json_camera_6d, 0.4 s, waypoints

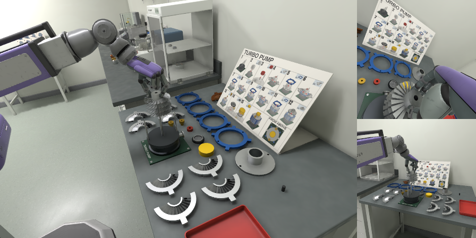R -77 -88 664, 10 84 54, 98 -1 -17, 25, tips 14 28 122, 23 69 123, 4 68 122, -8 29 64, -17 31 56. Base. Camera 516, -11 -84 -54
{"arm": {"position": [-0.077, -0.088, 0.664], "rotation": [0.140, -0.545, 0.827, 0.985, -0.010, -0.173], "gripper": 0.025, "thumb": [0.014, 0.028, 0.122], "index": [0.023, 0.069, 0.123], "middle": [0.004, 0.068, 0.122], "ring": [-0.008, 0.029, 0.064], "little": [-0.017, 0.031, 0.056]}, "base": [0.000, 0.000, 0.000]}

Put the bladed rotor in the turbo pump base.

{"arm": {"position": [-0.082, -0.084, 0.668], "rotation": [0.138, -0.545, 0.827, 0.986, -0.005, -0.168], "gripper": 0.010, "thumb": [0.020, 0.067, 0.100], "index": [0.020, 0.044, 0.115], "middle": [0.005, 0.048, 0.113], "ring": [-0.008, 0.029, 0.062], "little": [-0.016, 0.031, 0.057]}, "base": [0.000, 0.000, 0.000]}
